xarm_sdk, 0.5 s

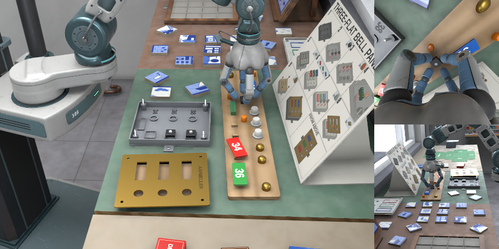R 594 189 39, 0 0 -100, 92 40 0, 34, tips 0 -27 157, 26 0 158, 0 26 157, -26 0 157. Base. Camera 851 -860 725, -31 74 -59, 93 36 -3
arm.set_servo_cartesian([594.4, 188.7, 38.7, -179.9, 0.0, 113.6])
arm.set_gripper_position(182)
arm.move_thumb(0.0, -27.3, 157.0)
arm.move_index(26.2, 0.0, 157.7)
arm.move_middle(0.0, 26.0, 157.4)
arm.move_ring(-26.4, 0.0, 157.1)
base.move(0.0, 0.0, 0.0)

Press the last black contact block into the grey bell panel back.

arm.set_servo_cartesian([595.0, 185.1, 52.2, -179.9, 0.0, 113.6])
arm.set_gripper_position(181)
arm.move_thumb(0.0, -27.3, 157.2)
arm.move_index(26.7, 0.0, 157.3)
arm.move_middle(0.0, 26.2, 157.4)
arm.move_ring(-26.7, 0.0, 157.1)
